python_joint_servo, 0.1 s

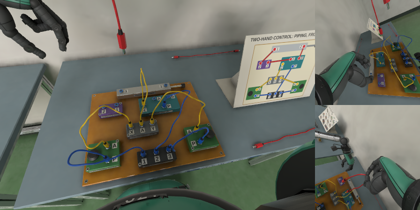R joints 138 21 -65 84 101 -97 41, 363 30 1425, 9 7 -99, 83 54 12, 0, tips 17 39 107, 19 52 108, 6 45 63, -10 43 56, -22 42 51. L joints 93 64 -67 103 123 -76 -24, 441 164 1139, -15 -18 -97, -36 93 -12, 31, tips 15 -24 124, 24 -70 126, 6 -70 125, -10 -40 66, -21 -39 59. Torso joints 272. Base. Head -11 49. Camera 117 -15 1316, 57 -13 -81, -20 -98 2
right.servo_j([2.411, 0.369, -1.126, 1.459, 1.761, -1.688, 0.723])
right.gripper.move(0.000)
right.move_thumb(0.017, 0.039, 0.107)
right.move_index(0.019, 0.052, 0.108)
right.move_middle(0.006, 0.045, 0.063)
right.move_ring(-0.010, 0.043, 0.056)
right.move_little(-0.022, 0.042, 0.051)
left.servo_j([1.625, 1.118, -1.169, 1.797, 2.154, -1.328, -0.425])
left.gripper.move(0.031)
left.move_thumb(0.015, -0.024, 0.124)
left.move_index(0.024, -0.070, 0.126)
left.move_middle(0.006, -0.070, 0.125)
left.move_ring(-0.010, -0.040, 0.066)
left.move_little(-0.021, -0.039, 0.059)
torso.move(0.272)
base.move(0.000, 0.000, 0.000)
head.move(-0.199, 0.852)

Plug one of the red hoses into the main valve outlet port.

right.servo_j([2.368, 0.403, -1.130, 1.550, 1.749, -1.660, 0.762])
right.move_thumb(0.018, 0.047, 0.103)
right.move_index(0.020, 0.045, 0.104)
right.move_ring(-0.011, 0.042, 0.056)
right.move_little(-0.021, 0.042, 0.051)
left.servo_j([1.643, 0.961, -1.187, 1.702, 2.165, -1.402, -0.481])
left.move_ring(-0.010, -0.041, 0.065)
